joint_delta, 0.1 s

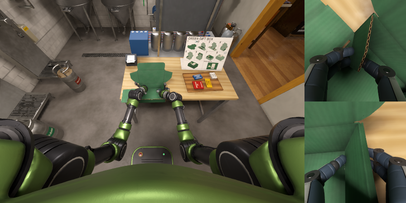R joints -7 3 94 43 -52 63, 656 -102 28, 79 -2 -62, 0 -100 3, 29, tips 0 -24 144, 12 22 146, -12 22 145. L joints -15 5 96 16 -41 130, 641 87 28, 53 12 -84, 59 -76 26, 0, tips 0 3 144, 12 -10 144, -12 -14 144. Torso joints 594. Base. Camera 97 0 783, 50 0 -87, -1 -100 0

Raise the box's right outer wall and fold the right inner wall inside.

R505498483516507476485t500504500i500497499m500499500 L501502498498504503500t500480488i500504499m500520492 T499 B500500500
